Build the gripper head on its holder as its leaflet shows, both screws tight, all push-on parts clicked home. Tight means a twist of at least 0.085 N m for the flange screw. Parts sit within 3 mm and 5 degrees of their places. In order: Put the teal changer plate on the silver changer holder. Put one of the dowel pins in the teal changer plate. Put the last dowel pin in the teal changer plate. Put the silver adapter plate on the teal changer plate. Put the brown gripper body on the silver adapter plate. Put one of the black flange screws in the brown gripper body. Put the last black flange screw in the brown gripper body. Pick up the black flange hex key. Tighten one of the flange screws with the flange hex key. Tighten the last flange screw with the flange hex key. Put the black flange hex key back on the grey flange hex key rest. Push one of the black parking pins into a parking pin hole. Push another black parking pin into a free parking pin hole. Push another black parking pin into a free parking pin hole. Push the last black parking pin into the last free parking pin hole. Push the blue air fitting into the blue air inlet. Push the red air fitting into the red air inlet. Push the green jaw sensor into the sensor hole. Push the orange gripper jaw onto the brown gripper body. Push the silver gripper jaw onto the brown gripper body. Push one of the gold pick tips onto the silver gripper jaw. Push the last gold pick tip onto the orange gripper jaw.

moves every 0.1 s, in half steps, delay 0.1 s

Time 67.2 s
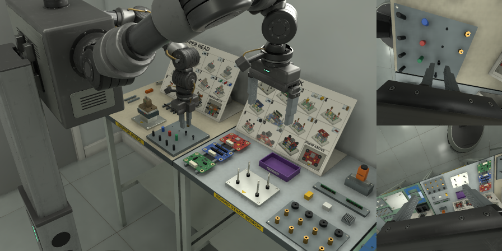C533 R544618445500600500443500582110e504535399 L492714579501600500575499566024e451615613

L496522501
L496532501
L500536502
L500528500
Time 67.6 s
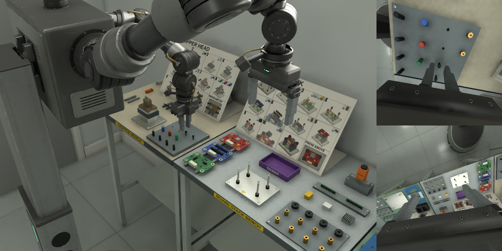C533 R544618445500600500443500582110e504535399 L492718579499600500575500566024e451617612

L500518500
L500506500
hold
hold
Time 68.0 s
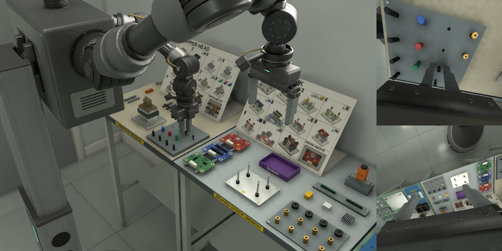C533 R544618445500600500443500582110e504535399 L492722579499600500575500566024e451620610

L500500500500500500476
hold
hold
hold
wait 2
